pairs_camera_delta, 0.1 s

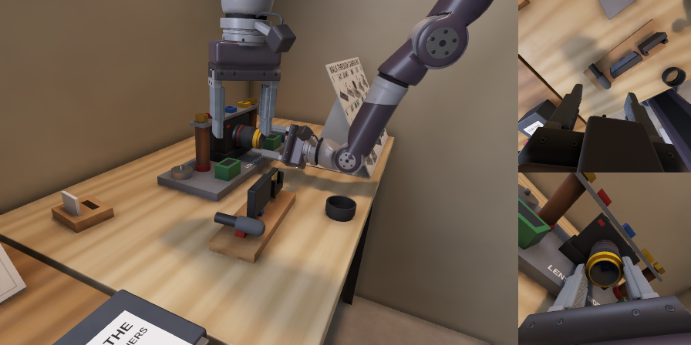R 6 -82 816, -89 -22 40, 27 -96 7, 53. L -26 -70 501, -6 91 40, 94 -9 34, 66. Base. Camera 331, 5 -92 -40

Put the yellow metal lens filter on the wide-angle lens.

R: position x=-13 y=-5 z=+5 rotation rx=-0.1 ry=+0.1 rz=+0.0 grip=-10 | L: position x=-1 y=+0 z=+0 | base forward=+0 left=+0 turn_left=+0.0
